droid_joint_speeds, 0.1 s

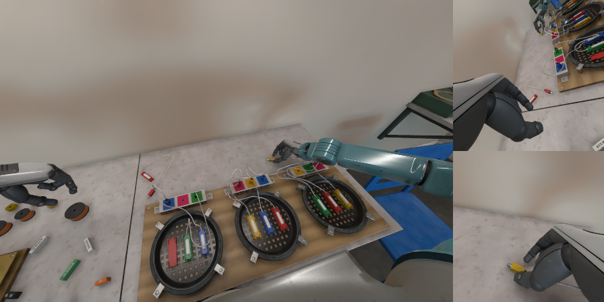R joints 36 73 -53 107 37 -31 84, 511 -343 12, 17 45 -87, 93 -36 -1, 11, tips 16 28 124, 15 65 125, 7 43 74. L joints 100 84 -92 112 111 -58 -37, 438 329 169, 0 0 -100, -50 86 0, 14, tips 15 -26 124, 15 -67 126, 6 -44 74. Torso joints 263. Base. Head -16 48. Camera 162 -21 524, 64 -18 -74, -27 -96 0

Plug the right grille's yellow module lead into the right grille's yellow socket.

[-0.06, -0.06, 0.00, -0.08, -0.09, 0.05, 0.03, 0.89, 0.000, 0.000, 0.000, 0.000, 0.000, 0.000, 0.000, 0.000, 0.000, 0.00, 0.00, 0.00, 0.00, 0.00, 0.00, -0.01, 0.86, 0.000, 0.000, 0.000, 0.000, 0.000, 0.000, 0.000, 0.000, 0.000, 0.000, 0.000, 0.000, 0.00, 0.00, 0.00]
